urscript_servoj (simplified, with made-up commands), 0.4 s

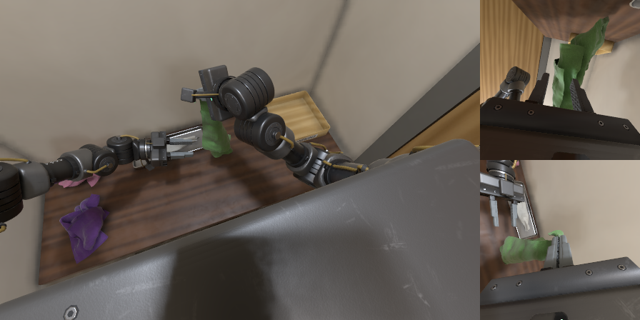R joints 28 9 -44 132 30 -97 -76, 525 -62 412, 74 33 -58, 62 -1 78, 2. L joints 63 23 -117 64 12 48 60, 518 18 193, -15 -96 -25, 99 -16 0, 40. Torso joints 943. Base. Camera 110 -22 819, 43 -16 -89, -34 -94 0
right: servoj([0.4811, 0.1551, -0.7725, 2.3116, 0.5259, -1.6861, -1.3316])
right: rq_move(251)
left: servoj([1.0935, 0.3940, -2.0413, 1.1255, 0.2026, 0.8359, 1.0390])
left: rq_move(163)
set_torso([0.943])
set_base([0.000, 0.000, 0.0000])

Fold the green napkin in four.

right: rq_move(248)
left: servoj([1.0936, 0.3946, -2.0414, 1.1265, 0.2027, 0.8346, 1.0388])
